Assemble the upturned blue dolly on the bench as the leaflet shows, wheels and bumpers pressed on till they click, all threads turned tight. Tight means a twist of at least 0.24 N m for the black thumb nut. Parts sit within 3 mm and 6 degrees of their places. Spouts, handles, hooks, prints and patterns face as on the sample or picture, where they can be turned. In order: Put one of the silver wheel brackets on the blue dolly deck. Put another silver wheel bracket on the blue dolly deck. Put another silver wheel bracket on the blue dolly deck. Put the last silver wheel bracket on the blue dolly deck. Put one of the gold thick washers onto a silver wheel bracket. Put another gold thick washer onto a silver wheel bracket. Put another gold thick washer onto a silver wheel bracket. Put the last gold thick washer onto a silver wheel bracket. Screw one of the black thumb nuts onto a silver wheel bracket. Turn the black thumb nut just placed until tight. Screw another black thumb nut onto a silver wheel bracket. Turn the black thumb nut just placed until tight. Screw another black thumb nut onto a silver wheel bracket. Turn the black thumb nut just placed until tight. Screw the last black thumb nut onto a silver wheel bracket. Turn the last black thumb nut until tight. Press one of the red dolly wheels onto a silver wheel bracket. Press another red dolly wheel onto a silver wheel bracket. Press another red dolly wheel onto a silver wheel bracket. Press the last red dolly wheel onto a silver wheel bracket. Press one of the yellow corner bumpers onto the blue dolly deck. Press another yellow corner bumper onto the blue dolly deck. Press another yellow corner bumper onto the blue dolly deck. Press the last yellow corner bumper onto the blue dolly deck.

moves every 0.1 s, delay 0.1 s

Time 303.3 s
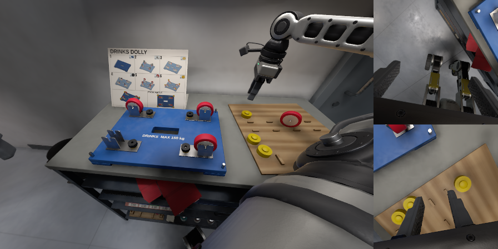C542 R568563359490599508537496593038e608511292 L418543270500600500583500555110e383506209 E466542

R555502496502508504500
R557504496501509504500
R557506497501509504500
R556509497501509504500
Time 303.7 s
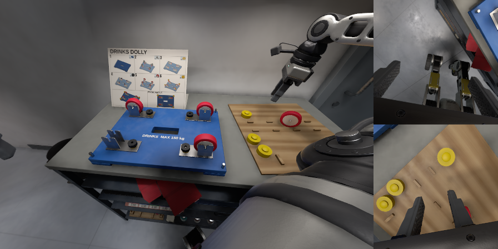C542 R591565357485598511549497587038e612507280 L418543270500600500583500555110e383506210 E466542

R555511496501509504500
R553515496501508504500
R545518498501507503500
R531521499500506502500
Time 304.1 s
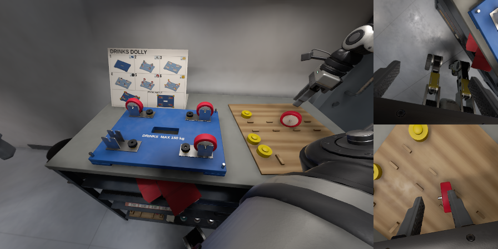C542 R613571355481597515559499581038e614511276 L418543270500600500583500555110e383506210 E466542

R517518499500505501500
R507510499
hold
R500500500
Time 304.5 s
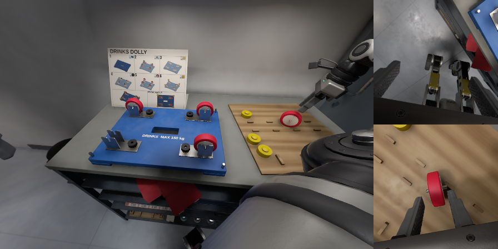C542 R618575355480597516563500578038e614512276 L418543270500600500583500555110e383506209 E466542

hold
hold
R497511502
R495521503
R495524504
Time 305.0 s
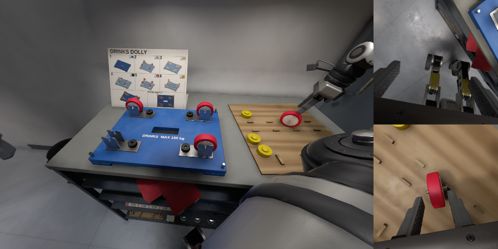C542 R617580356480597516563500578038e614513277 L418543270500600500583500555110e383506210 E466542

R496520503
R497512502
hold
hold
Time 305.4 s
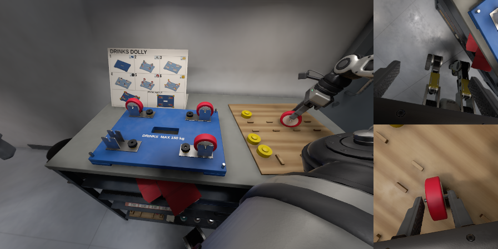C542 R616585357480597516563500578038e614515279 L418543270500600500583500555110e383506209 E466542

R500499500500500501462
hold
hold
hold
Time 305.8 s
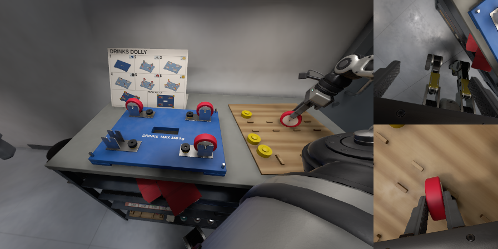C542 R616585357480597516563500578024e614515279 L418543270500600500583500555110e383506209 E466542

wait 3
Re502506498
Re503510496
Re504514496
Re503512497
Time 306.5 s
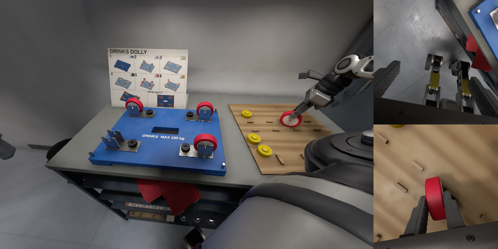C542 R616585357480597516563500578024e615517278 L418543270500600500583500555110e383506209 E466542

R500499500e503513498
R499488499500499499500e502507497
R496475499
R486465497500498500500
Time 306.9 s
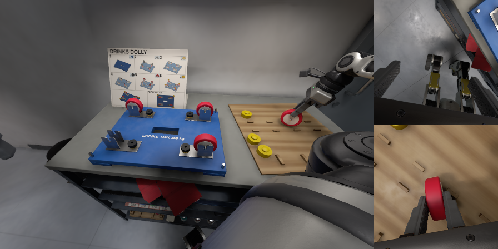C542 R615582357480597516562500579024e616522277 L418543270500600500583500555110e383506209 E466542

R473461495500496500500
R461465492500495500500
R454470491500495500500
R450476490499495500500
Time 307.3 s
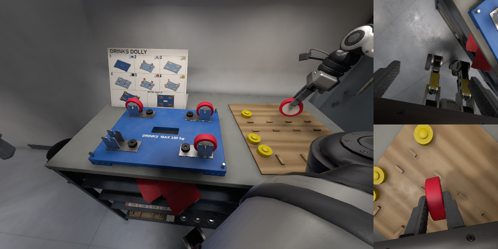C542 R600565354480597515557499582024e616518274 L418543270500600500583500555110e383506210 E466542

R448480490499496500500
R446484490500496501500
R446486490500495501500
R446488490500495501500
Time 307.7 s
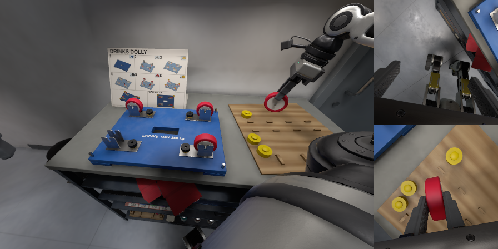C542 R578558350479597513552500586024e615517276 L418543270500600500583500555110e383506210 E466542

R446489490500495500500
R445490489499495500500
R445491489499495501500
R445492490500496501500
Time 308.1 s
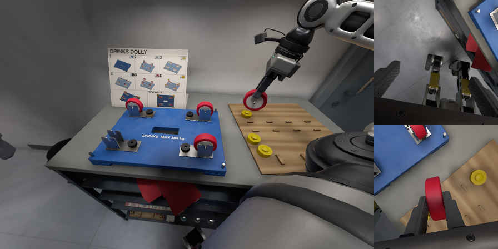C542 R557554346479597511546500589024e614519284 L418543270500600500583500555110e383506210 E466542

R446493490500496501500
R445494489500495500500
R445494489500495500500e460537558
R445495490500496501500e453530553
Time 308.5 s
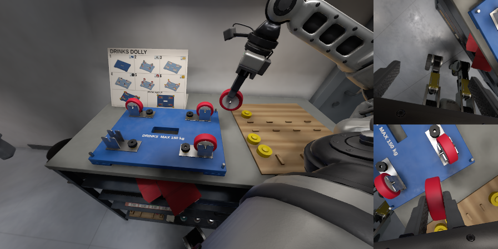C542 R531551341478597510539500592024e601534310 L418543270500600500583500555110e383506209 E466542

R444495490500496501500e452514544
R444496489500495500500e452503537
R444496489500495500500e454491530
R445498489500495501500e457485524
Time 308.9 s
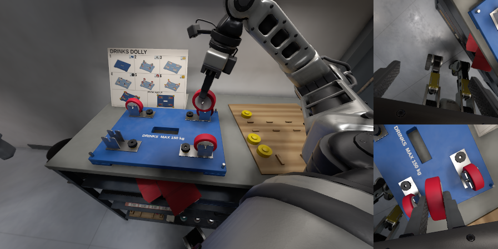C542 R510550337477597508534500594024e585537323 L418543270500600500583500555110e383506209 E466542

R445498489500495501500e458481518 Le500500500
R445499489500495501500e454486516
R444499489500496501500e449492514
R444500489500496501500e449494510
